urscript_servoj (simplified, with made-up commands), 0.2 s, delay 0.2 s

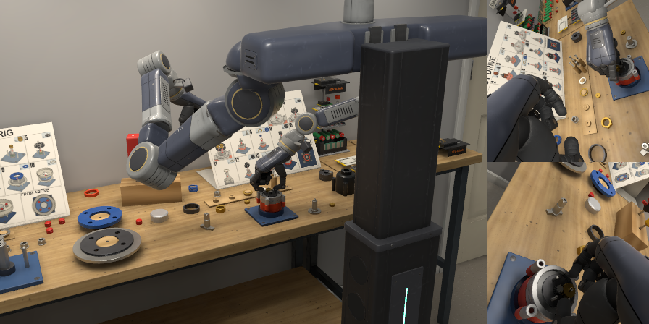R joints 34 68 -109 87 84 -34 -25, 446 -3 71, 1 3 -100, 26 97 3, 16, tips 17 25 107, 17 69 108, 6 44 74, -10 40 66, -21 39 58. L joints 45 58 -46 89 78 -100 -43, 490 199 274, 0 0 -100, -31 95 0, 16, tips 17 -25 106, 17 -69 107, 6 -44 75, -10 -40 66, -21 -39 59. Torso joints 670. Base. Camera -897 683 743, 85 -38 -36, -42 -91 -2
right: servoj([0.5893, 1.1919, -1.9076, 1.5215, 1.4651, -0.5934, -0.4290])
right: rq_move(213)
right: set_thumb([0.017, 0.025, 0.107])
right: set_index([0.017, 0.069, 0.108])
right: set_middle([0.006, 0.044, 0.074])
right: set_ring([-0.010, 0.040, 0.066])
right: set_little([-0.021, 0.039, 0.058])
left: servoj([0.7915, 1.0066, -0.8111, 1.5591, 1.3698, -1.7435, -0.7461])
left: rq_move(212)
left: set_thumb([0.017, -0.025, 0.106])
left: set_index([0.017, -0.069, 0.107])
left: set_middle([0.006, -0.044, 0.075])
left: set_ring([-0.010, -0.040, 0.066])
left: set_little([-0.021, -0.039, 0.059])
set_torso([0.670])
set_base([0.000, 0.000, 0.0000])

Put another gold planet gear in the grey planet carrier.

right: servoj([0.6119, 1.2446, -1.8710, 1.5873, 1.4664, -0.6398, -0.3741])
right: set_little([-0.021, 0.039, 0.060])
left: set_middle([0.006, -0.044, 0.074])
set_base([0.000, 0.000, 0.0003])
